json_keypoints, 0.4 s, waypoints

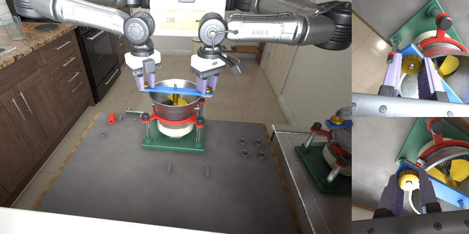R 409 -105 220, 0 0 -100, -64 77 0, 25. L 406 90 220, 0 0 -100, 63 -78 0, 27. Base. Camera 1001 64 549, -79 -9 -61, -12 99 0
{"right": {"points": [409.6, -104.8, 339.7, 423.7, -122.0, 219.6, 394.8, -87.4, 219.7]}, "left": {"points": [406.0, 90.0, 340.5, 420.4, 71.9, 220.4, 391.2, 108.3, 220.5]}, "base": [0.0, 0.0, 0.000]}

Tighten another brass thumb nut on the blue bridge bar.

{"right": {"points": [408.5, -101.6, 339.3, 406.3, -111.4, 219.3, 408.3, -91.4, 219.3]}, "left": {"points": [406.2, 87.9, 339.5, 404.7, 77.6, 219.5, 406.8, 97.5, 219.5]}, "base": [-0.1, 0.0, 0.000]}
